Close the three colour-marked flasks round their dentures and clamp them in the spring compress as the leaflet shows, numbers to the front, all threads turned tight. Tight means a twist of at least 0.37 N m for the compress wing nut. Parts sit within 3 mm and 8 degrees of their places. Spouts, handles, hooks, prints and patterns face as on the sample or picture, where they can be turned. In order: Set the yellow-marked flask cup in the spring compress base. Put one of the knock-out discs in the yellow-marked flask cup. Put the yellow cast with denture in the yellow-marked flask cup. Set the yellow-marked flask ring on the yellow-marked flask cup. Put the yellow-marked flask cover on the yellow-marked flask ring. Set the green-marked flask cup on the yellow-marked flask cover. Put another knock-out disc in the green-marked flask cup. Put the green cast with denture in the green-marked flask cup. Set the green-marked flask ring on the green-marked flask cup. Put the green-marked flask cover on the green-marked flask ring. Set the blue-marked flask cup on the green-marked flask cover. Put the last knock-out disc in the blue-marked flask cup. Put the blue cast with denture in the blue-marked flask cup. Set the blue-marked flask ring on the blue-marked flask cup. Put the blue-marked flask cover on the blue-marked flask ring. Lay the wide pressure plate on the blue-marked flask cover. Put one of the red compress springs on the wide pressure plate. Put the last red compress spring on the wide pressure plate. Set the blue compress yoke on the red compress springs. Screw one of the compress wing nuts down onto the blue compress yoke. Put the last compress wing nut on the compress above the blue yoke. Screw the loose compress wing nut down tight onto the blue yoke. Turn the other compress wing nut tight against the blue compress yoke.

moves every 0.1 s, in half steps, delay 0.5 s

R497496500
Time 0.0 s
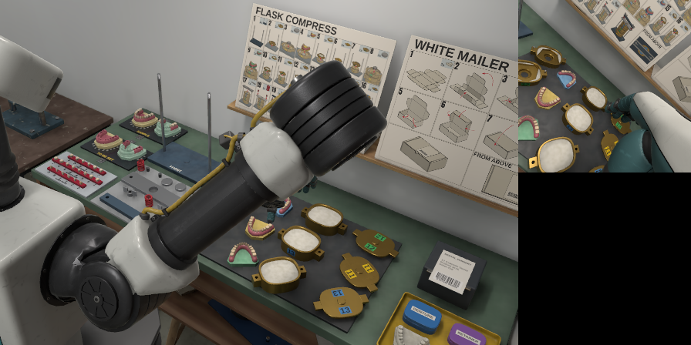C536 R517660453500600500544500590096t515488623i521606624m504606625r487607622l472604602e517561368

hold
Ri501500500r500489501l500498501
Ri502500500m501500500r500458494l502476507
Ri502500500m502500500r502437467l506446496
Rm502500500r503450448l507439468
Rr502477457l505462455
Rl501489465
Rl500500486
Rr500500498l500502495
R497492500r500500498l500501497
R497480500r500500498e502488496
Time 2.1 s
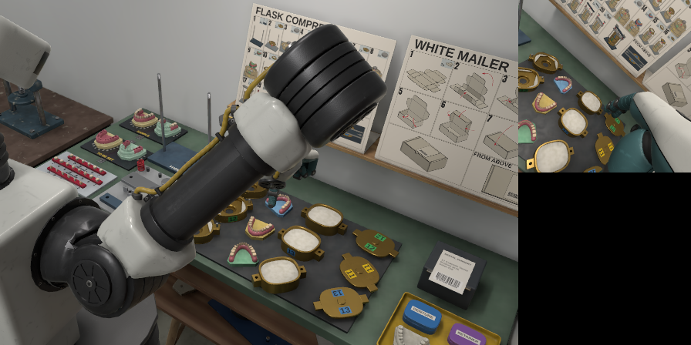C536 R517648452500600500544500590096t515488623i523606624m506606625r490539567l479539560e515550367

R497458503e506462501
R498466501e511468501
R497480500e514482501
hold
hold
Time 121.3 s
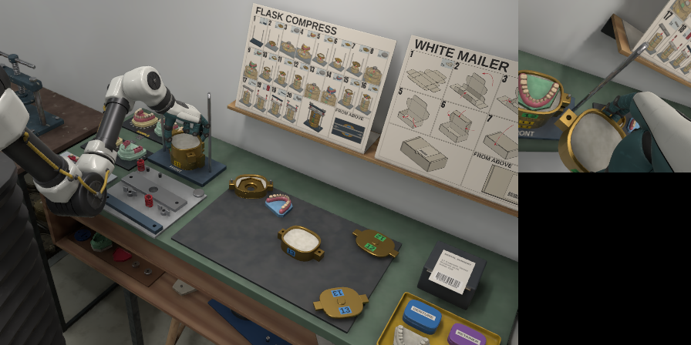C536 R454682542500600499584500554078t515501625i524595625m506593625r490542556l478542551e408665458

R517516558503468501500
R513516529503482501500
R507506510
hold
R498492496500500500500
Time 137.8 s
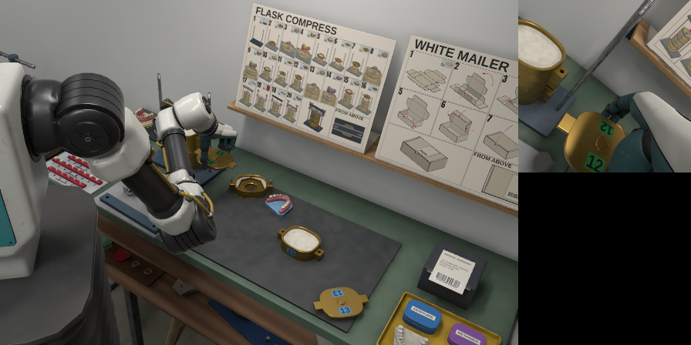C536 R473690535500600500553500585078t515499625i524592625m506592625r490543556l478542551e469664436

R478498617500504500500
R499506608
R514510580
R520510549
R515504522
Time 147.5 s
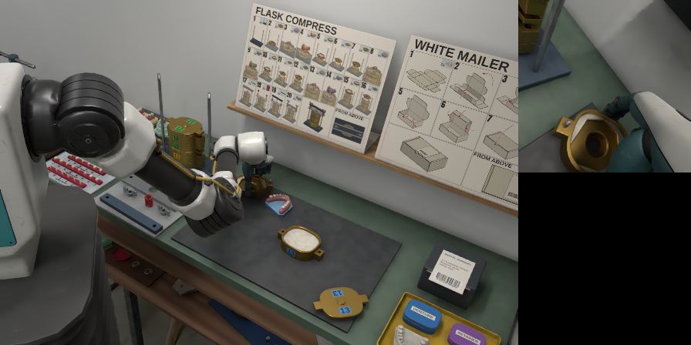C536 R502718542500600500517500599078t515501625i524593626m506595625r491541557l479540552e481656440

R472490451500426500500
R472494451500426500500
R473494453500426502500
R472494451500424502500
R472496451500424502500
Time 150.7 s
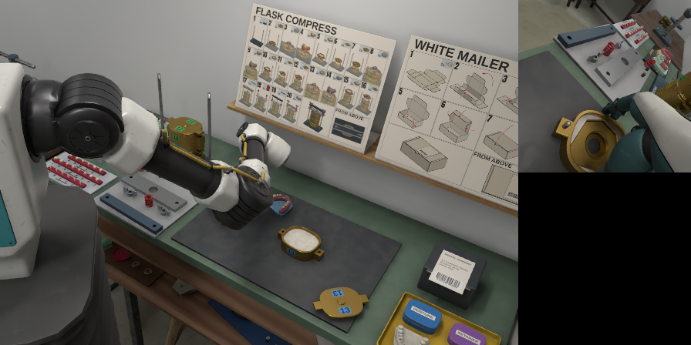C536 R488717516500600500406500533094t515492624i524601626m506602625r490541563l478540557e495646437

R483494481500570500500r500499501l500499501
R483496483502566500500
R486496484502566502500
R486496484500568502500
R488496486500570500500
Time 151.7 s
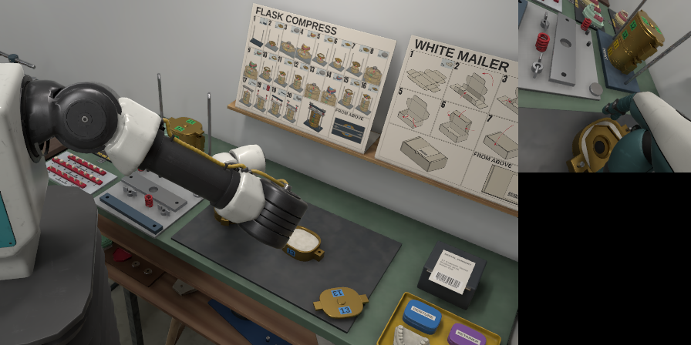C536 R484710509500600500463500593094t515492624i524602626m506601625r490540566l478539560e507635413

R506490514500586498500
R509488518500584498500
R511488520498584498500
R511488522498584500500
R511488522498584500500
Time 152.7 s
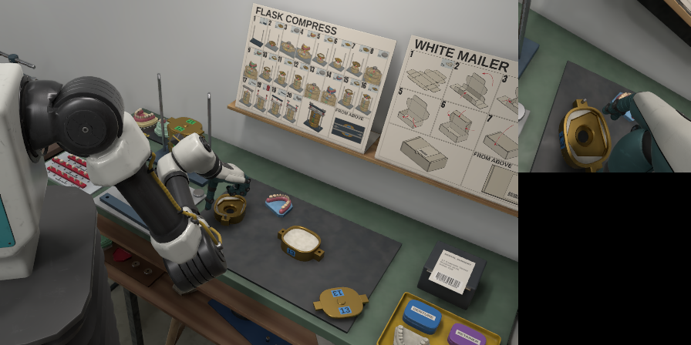C536 R485707511499600501582500558094t515492624i524602626m506601625r490540566l478539560e473665416

hold
hold
hold
R498512500
R498530500
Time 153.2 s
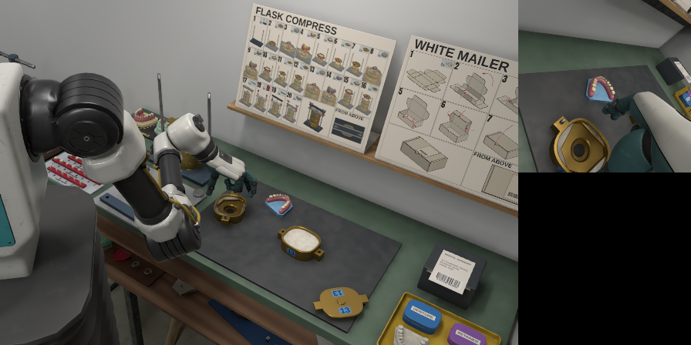C536 R487705516500600500600500503094t515492624i524602626m506601625r490540566l478539560e461667434

R498548498
R500552498
R500546498
R498532498500498500500t500504500i500498500m500495500
R498516500
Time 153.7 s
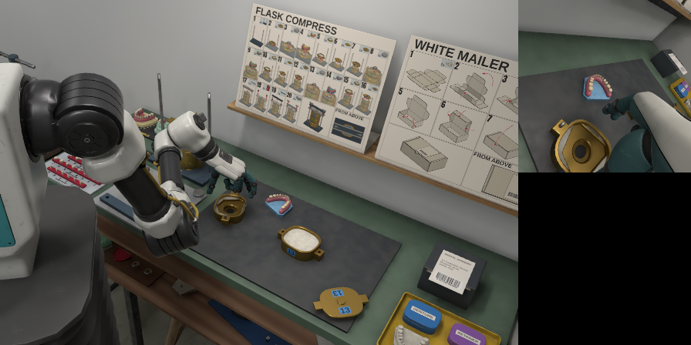C536 R488706516500600500600500498094t515492624i524602626m506601625r490540566l478539560e461667436

R498506498t500504500i500497500m500495500
Rt500504500i500497500m500495500
Rt500504500i500497500m500495500
Rt500499500i500497500m500495500
Rt500515501i499494501m500492500r500500499l500500499
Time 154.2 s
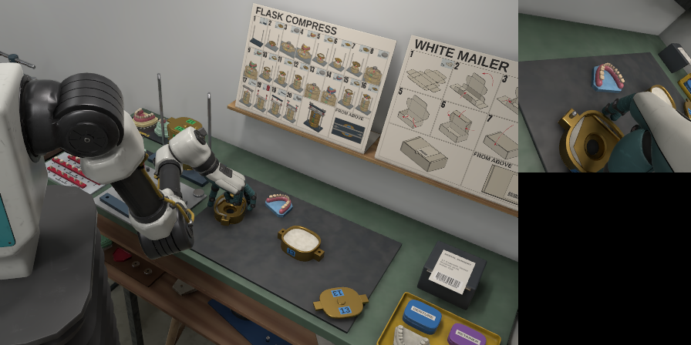C536 R488717516500600500600500499089t515495625i524600626m506599625r490540566l478539560e458668435

Rt501535499i499485502m500484499r500500497l501500497
Rt503550493i499479501m500478497
Ri499478501r500500497l501501497
R498488500i498477500m500476496r500500497l501501497
R498470500r500500497
R490448506500494500500t502547492r500500497l500500498
R476432515500484500500r500500497l500500498
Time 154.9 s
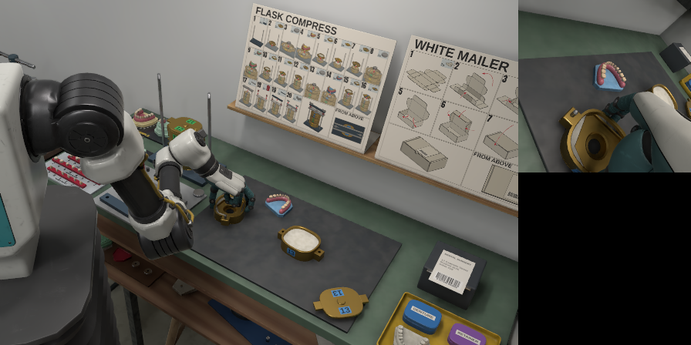C536 R488718516500600500600500499079t515500625i524595626m506593625r490540564l479539558e458668435

R457424529500474500500
R439420540500464500500r500501498l500501498
R429420548500458500500
R426422552500454500500
R426420554500452500500r499501499l500501499
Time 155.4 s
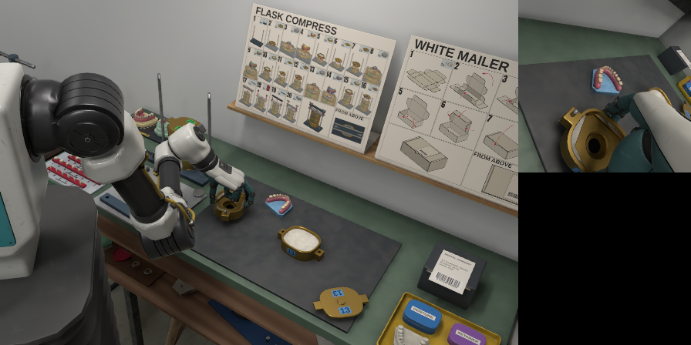C536 R487712517499600500600501501078t516501625i524595626m506593625r490540560l479540554e459668435

R428422552500454500500
R428424554502454500500
R426428556502454500500r500501499
R428436566502454500500
R432450578500454500500
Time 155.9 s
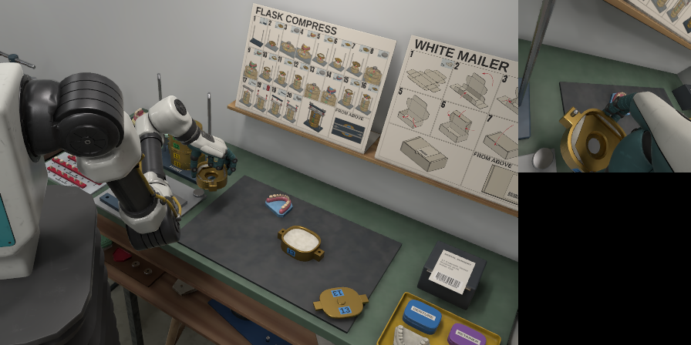C536 R473695527500600500595501532078t515501625i524595626m506593625r491541557l479541552e451668440

R443468592500454500500
R457484603500454500500
R475498605502456500500
R495504602502458502500
R509510586502466502500
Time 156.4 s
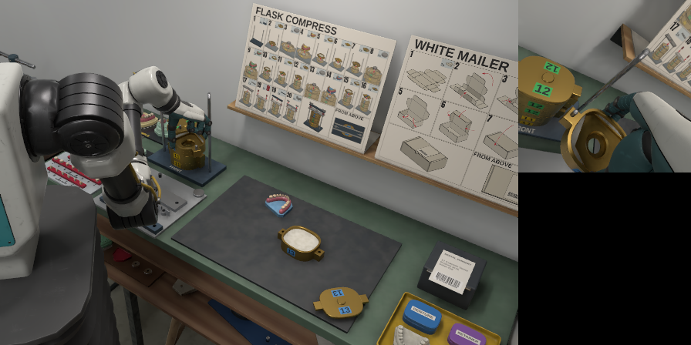C536 R456680541500600500577500564078t515501625i524595626m506593625r490542556l478542551e439664450

R518512561502476500500
R515510534502486500500
R510504512
hold
R500494498
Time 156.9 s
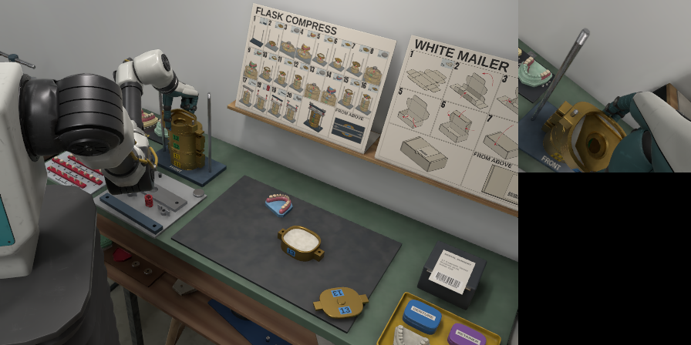C536 R449678565500600499549501587078t515501625i524595626m506593625r490542556l478542551e436654466

R498494498
hold
R496500496
R496504494500502500500
R496506494
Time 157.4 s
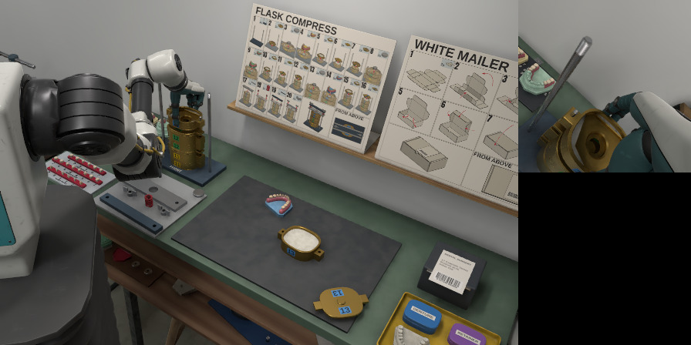C536 R452681572500600500541500591078t515501625i524595626m506593625r490542556l478542551e439649471

R498504494
R498504496
R498506496
R498504498
hold
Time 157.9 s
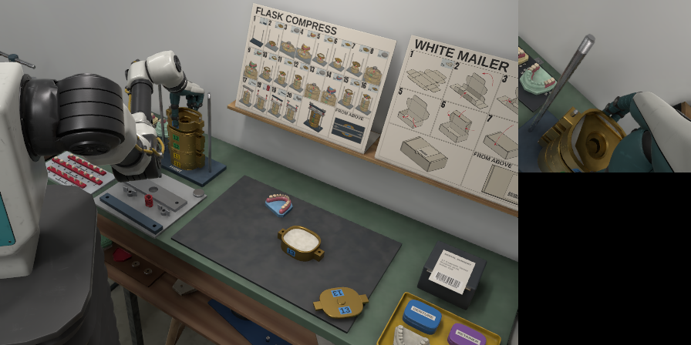C536 R451682572500600500542500591078t515501625i524595626m506593625r490542556l478542551e438650471

hold
R498498498t501533497i500484501m499482498r500501500
R498496498t500510501i500495501m500495500r500501500
Rt500499500i500501500m500501500r500499500
R498494498t500497500i500504500m500503500r500499500
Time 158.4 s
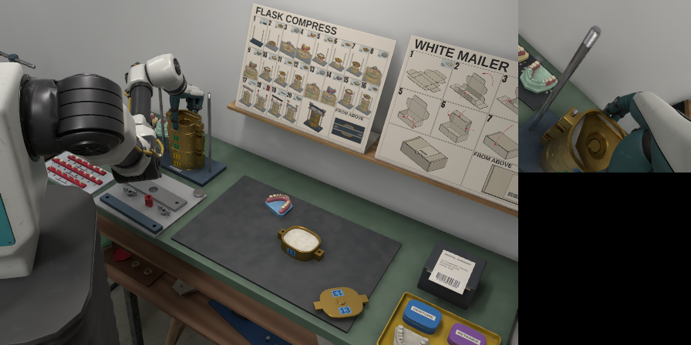C536 R451684572500600500542500591078t515501625i524595626m506593625r490542556l478542551e438650470

Rt500496500i499502500m500506500
Rt501495500i500505499m500507500r500500503l501498503
Ri500502500r500499503l500498505
Rm500502500r500499507l500499504
Rt500499500l500500502
R498484496l500500502
R496460496r500500502
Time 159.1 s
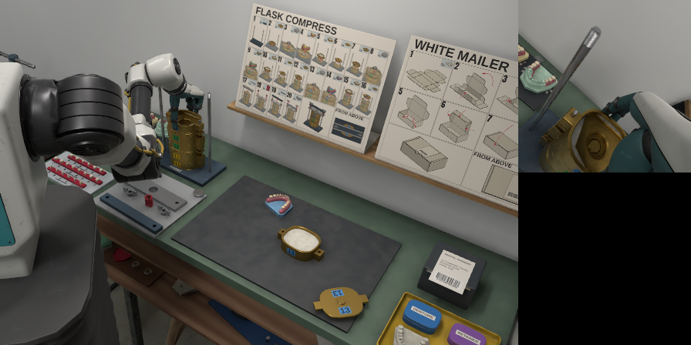C536 R451683572500600500542500591086t515497625i524599626m506597625r490542556l478542551e438650471

R493446480500496500500r500500502l500500502
R487452452500492500500
R487468416500486500500t500511500i500490500m500488500l501499502
R495476388500480500500
R516486377500478500500t500510499i500491499m500488500
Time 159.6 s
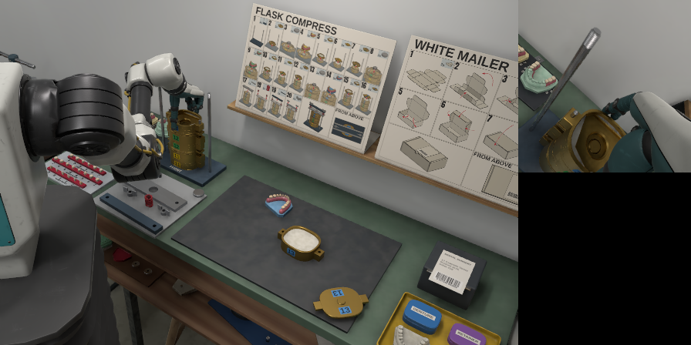C536 R451683572500600500542500591094t515492624i524601626m506602625r490541564l478540556e438650471

R536504377500476500500t500509499i500492499m500488500
R549536396498474500500t499511500i500490500m500488500
R550570422498474500500t500513500i500489500m500488500
R546598449498474500500t500511500i500489500m500495500
R541614463500476500500t500503500i500495500m500495500
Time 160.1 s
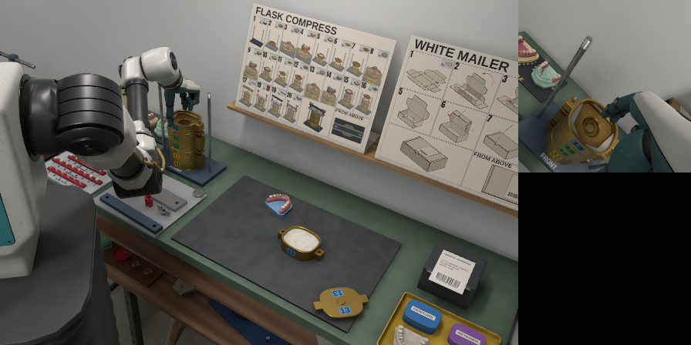C536 R449674559500600500535500594076t515501625i524592626m506593625r490541566l479539559e441657462

R533610473500480500500t500502500i500496500
R519596483500486500500t500502500i500497500
R508564492t501516497i499491498m500492498r500500498l500501499
R502532496t500506499i500496499m500497499r500499500l500501500
Rt500498500i500502500m500501500r500500501l500500501
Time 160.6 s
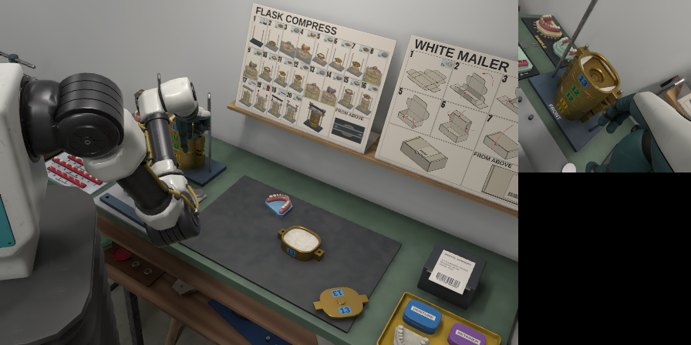C536 R459685538500600500515500599045t515517624i524577626m506576625r490541566l479539559e463665439

hold
R498498500
R498500500
R498518500m500501500
R498538500
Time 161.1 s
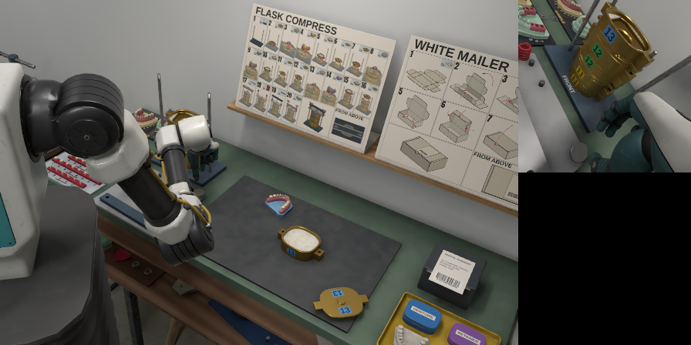C536 R464704534500600500505500600026t516528623i523568624m506569624r490540565l479539559e468666430

R498558498
R498564500
R498558498
R496544500
R498522500
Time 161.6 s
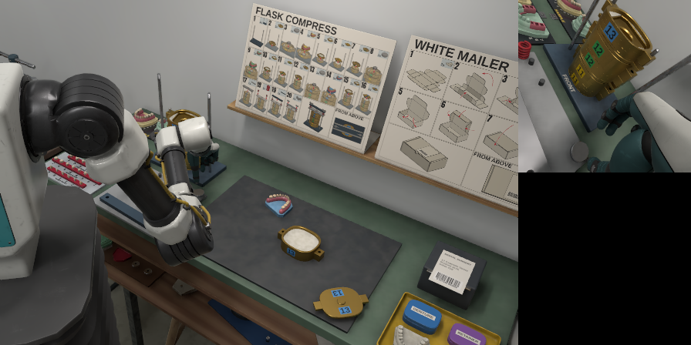C536 R465706534500600500505500600037t515521624i523573625m506573625r490540566l479539560e468666430

hold
hold
hold
hold
Rt500500501
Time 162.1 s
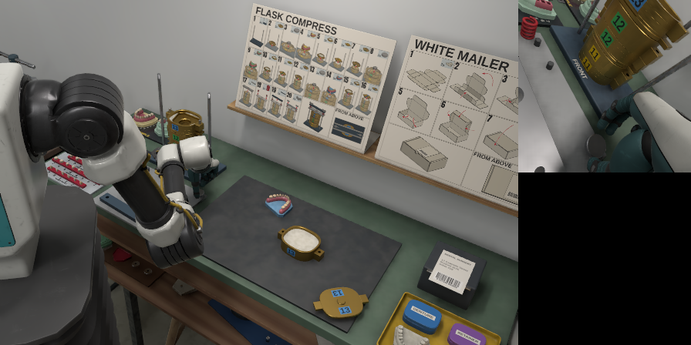C536 R464719534500600500505500600038t515521624i523573625m506573625r490541566l479539560e463668430

R498500498t499500501
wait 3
R500500498t500506500i500496500m500496500
R500498498
Rt500506499i500496500m500496500
Rt500507499i500496500m500496500
Rt500506499i500496500m500496500
Rt499500500i500501500m500495500
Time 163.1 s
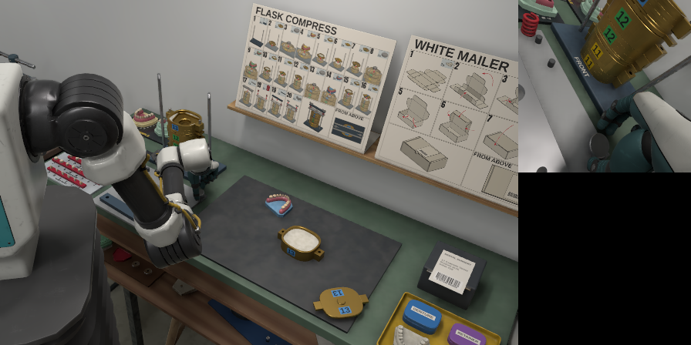C536 R464720534500600500505500600037t515521625i523573625m506573625r490541566l479539560e462668430

Rt500504499i500499500m500499500r500500499l500500499
Rt500506498r500500497l501500498
Rt500507499i500497500m500499499l501500497
Rt500506499r500500497
Rr500500497l500501498
R498488500
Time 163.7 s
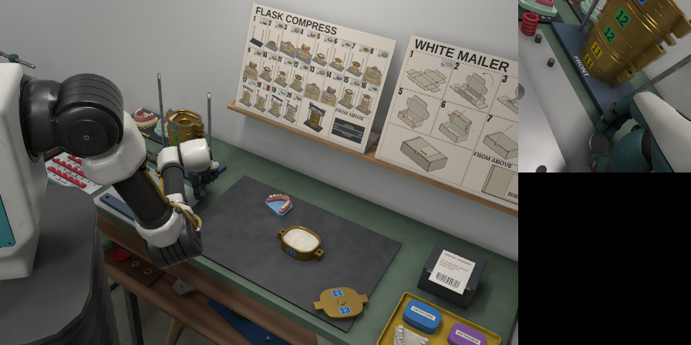C536 R464720534500600500505500600028t515525625i524568625m506567626r490541566l479539560e463668430

R498470500
R490438506500498500500
R479404517500494500500
R465380527500492500500
R457370535500490500500
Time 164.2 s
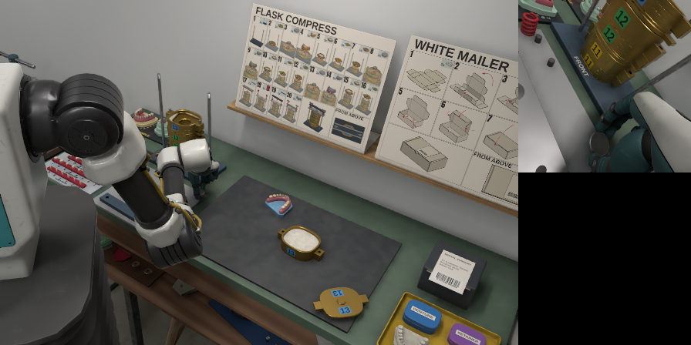C536 R465720534500600500505500600027t515526624i524568626m506568625r490540562l479539557e463668430

R451368542500490500500m500497499r499501499l500500499
R449368548500488500500
R454384559500488500500t501506499
R458410581500488500500
R471444603498488500500
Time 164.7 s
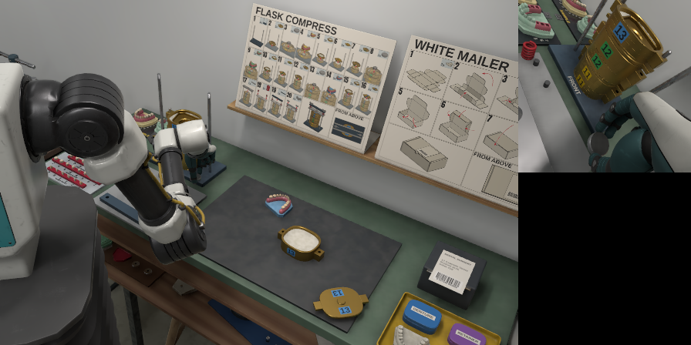C536 R461705537500600500502500600027t515526624i524568626m506568625r490540561l479540556e464666433

R486478619498490500500
R501502608500490500500
R512518578
R515518542502496500500
R510510516
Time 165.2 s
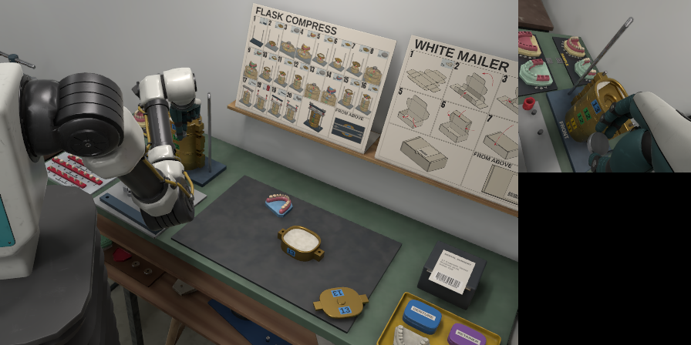C536 R451678550500600501493500600027t516526624i524568626m506568625r490541560l478540555e456661452

hold
hold
R498498496502500500500
hold
hold
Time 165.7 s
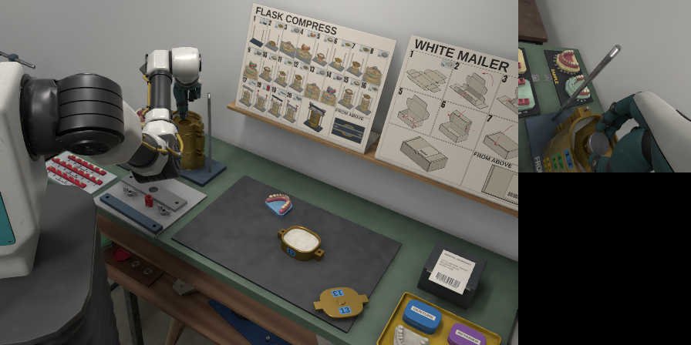C536 R451678571500600499486501599027t516526625i524568626m506568625r490541560l478540555e449649471

hold
hold
R498494498
R498492496
hold
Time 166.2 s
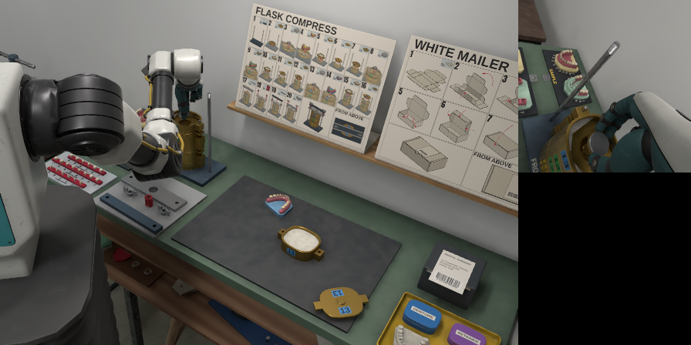C536 R451679572500600500486500599027t516526625i524568626m506568625r490541560l478540555e449649471

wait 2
R498496498t500505499i499496499l500501499
hold
R498498498
R498502496
R498506496
R498508496
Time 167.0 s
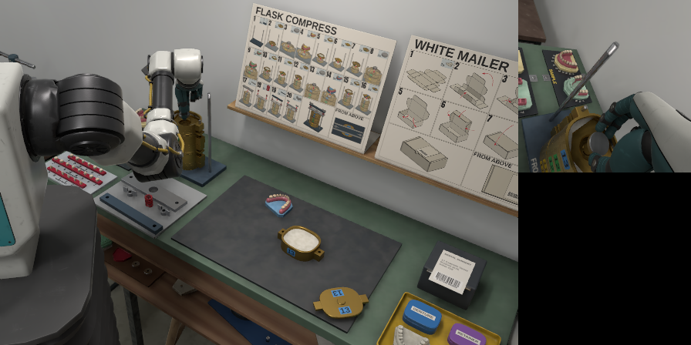C536 R451678572500600500486500599027t516526625i524568626m506568625r490541560l478540555e449649471

R498508498
R500508498
R500508498
R500508498
R498508496
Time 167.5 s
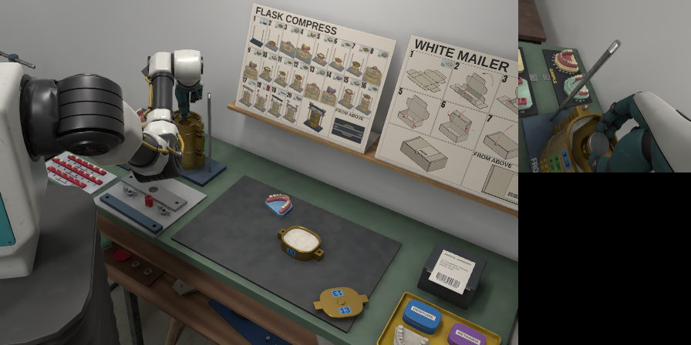C536 R451679572500600500486500599027t516526625i523568626m506568625r490541560l478541554e449649470

hold
hold
R498496498
hold
hold
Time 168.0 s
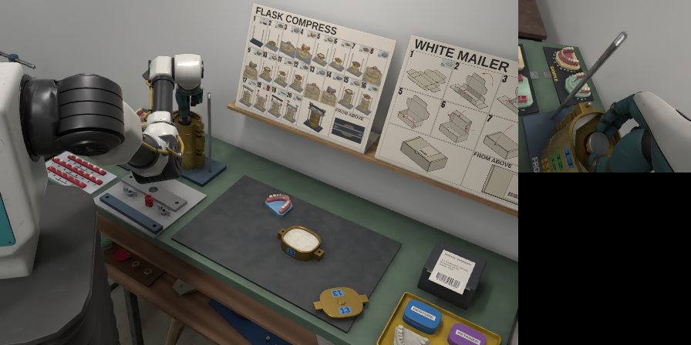C536 R452682572500600500486500599027t516526625i523568626m506568625r490541560l478541554e449649470

R498494498t500503500i500499500m500499500
R498490498t500501500i500500501m500500501
Rt500498500i500502500m500502500
Rt500497500i500503500m500503500
Rm500503499
Rm500501500r500500502l500500501
Rr500499503l500500502
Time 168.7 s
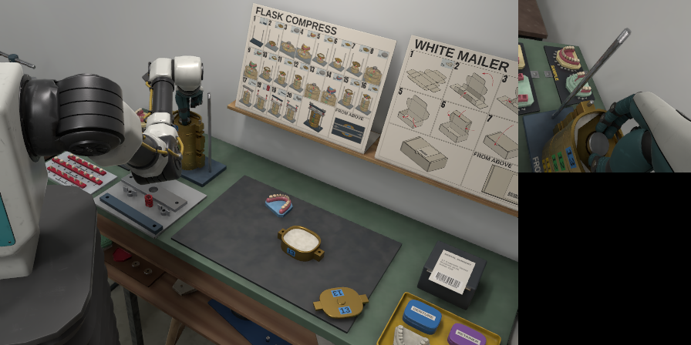C536 R451683572500600500486500599028t515525625i523568626m506568625r490541560l478541554e449650470

R498484496i500500499r500499504
R498462494l500500502
R493448474500498500500r500500502
R486452444500492500500r500500502
R487470408500488500500t500489500i500511501m500511500l501500501
R500484382500484500500t500482500i500518501m500518500
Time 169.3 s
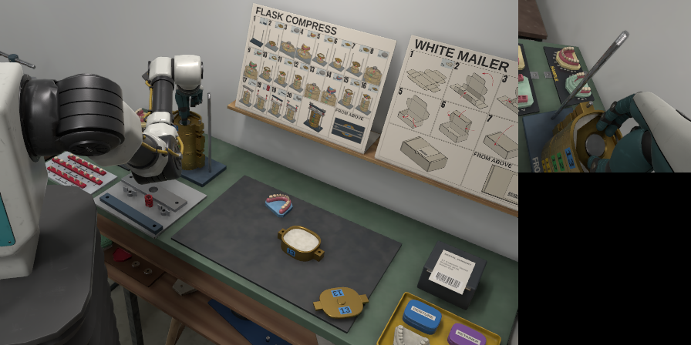C536 R451682572500600500486500599034t515523625i523571626m506571625r490541562l478541555e449650470

R524500375500482500500i500515500
R550516386498480500500t500491499l500499501
R575532408498480500500
R596542431498478500500
R610548447498480500500
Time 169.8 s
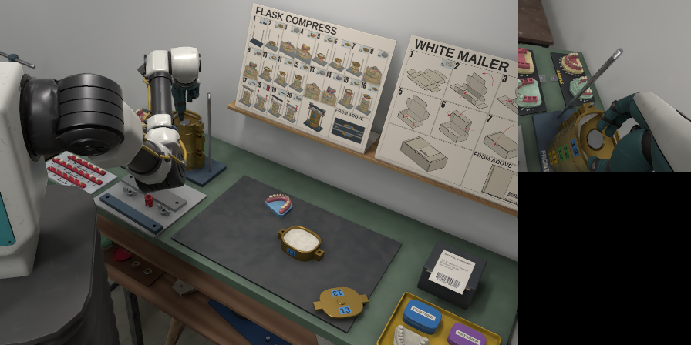C536 R450674563500600500482499598038t515520625i524574626m506573626r490540566l478541557e452654465

R619550458498480502500
R623552462500482502500
R623550466500482500500
R623550466500482500500
R623550468500482500500
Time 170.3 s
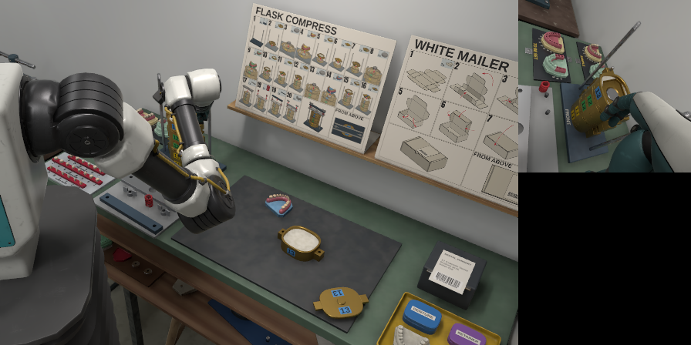C536 R462679539500600501467500595069t515505624i524589626m506589625r490540566l478540559e481655441

R621550468500482500500
R623552468500482500500
R609546471500484500500
R589538475500486500500
R557524482500490500500
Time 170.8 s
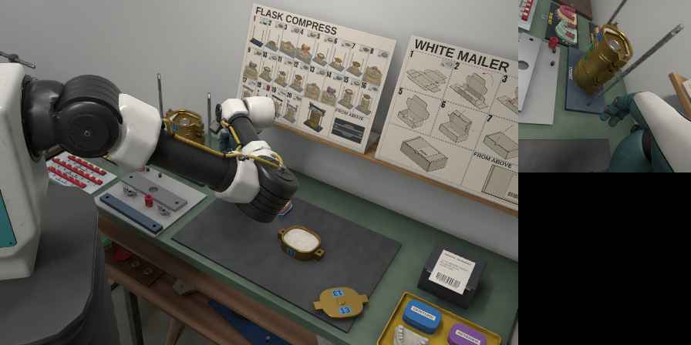C536 R491692531500600500453500588069t515505624i524589626m506589625r490540566l478540559e506634431

hold
hold
hold
hold
R498496498
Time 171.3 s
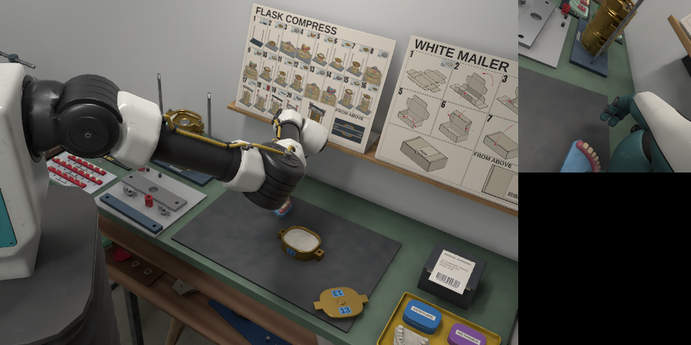C536 R519703524500600500442500581069t515505624i524589626m506589625r490540566l478540559e507630435

hold
R498510498
R498534498
R496552498
R496554498
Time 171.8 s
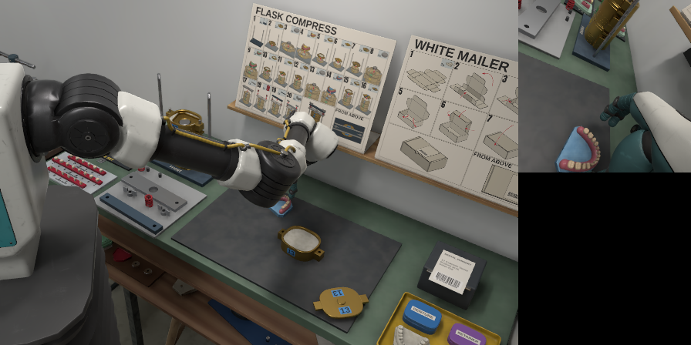C536 R522705523500600500440500580069t515505624i524589626m506589625r490540566l478540559e506631437

R496538498t500507500i500496500m500495500l501499501
R496520498
Ri500496500m500495500
Rt500505500i500495500m500495500
Rt500504500m500495500
Rt500499500i500501500m500495500
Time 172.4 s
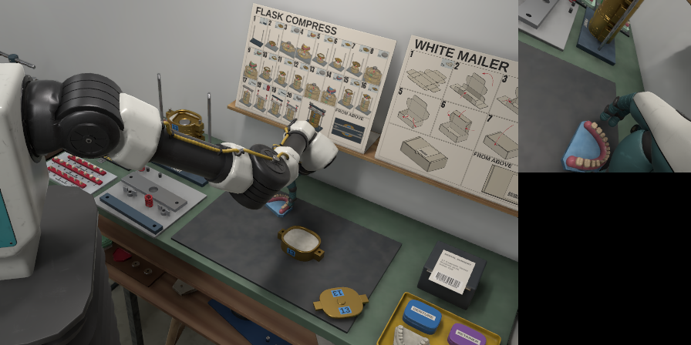C536 R522713523499600500440500580069t515505624i524589626m506589625r490540566l478540559e501636441

Rt500499500i500501500m500495500
Rm500495500
Rm500495500
Rt500505500i500499500m500498499
Rt500512499i500495499m500496498r500500498l500501498
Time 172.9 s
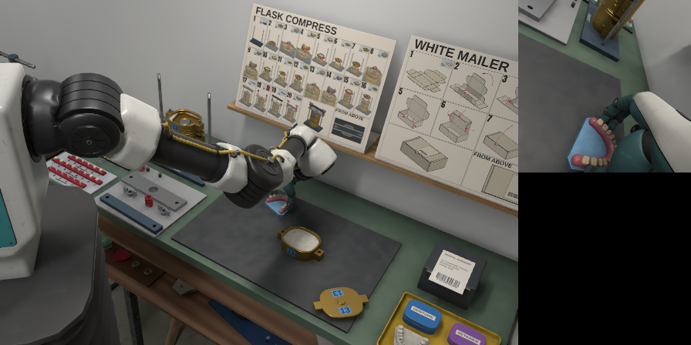C536 R522717523500600500440500580055t515512624i524583626m506581626r490540566l479539560e499638443

Rt501519498i499492500m500494498r500500497l501500497
Ri499492500m500492498l501500497
Rt501518498i499491500m500489498r500500497l501501497
Ri500491499m500489497r500500497l501500498
Rl500500498
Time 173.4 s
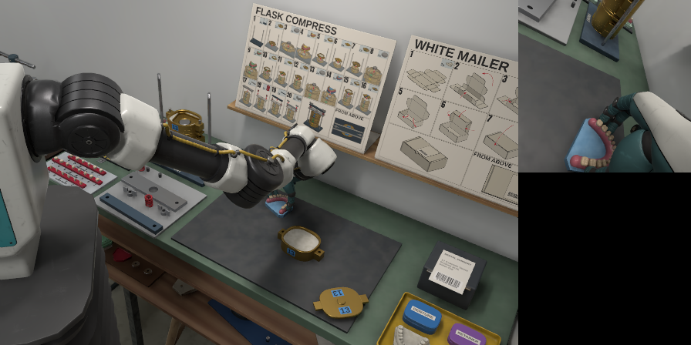C536 R522717523500600500440500580053t515511624i524584626m506576626r490540566l479539560e499638443

R496494498r500500497l500500498
hold
Rr500501497l500501498
hold
hold
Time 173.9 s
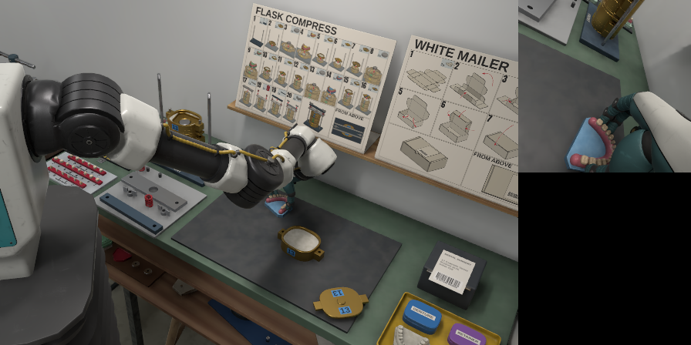C536 R522717523500600500440500580050t515514624i523582626m506576625r490540561l479540555e499638443

R492486496500504498500r500501498l500501499
R482478495500510500500
R464476491500520500500
R446480488500530500500r500502499l500501499
R431484484500538498500
R425488482500540500500
